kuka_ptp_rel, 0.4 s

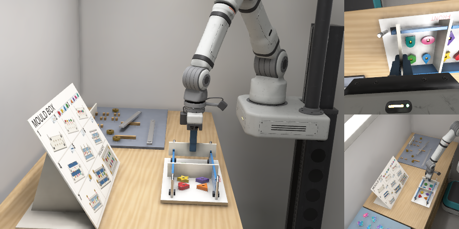R joints -53 39 107 0 34 53, 372 416 73, 0 0 -100, 0 100 0, 5. Torso joints 586. Base. Camera 431 1720 537, 1 -96 -27, -100 -2 4

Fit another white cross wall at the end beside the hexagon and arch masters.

PTP_REL {A1 0.01, A2 0.93, A3 -0.06, A4 0.00, A5 -0.87, A6 -0.01}
GRIP(0.3)
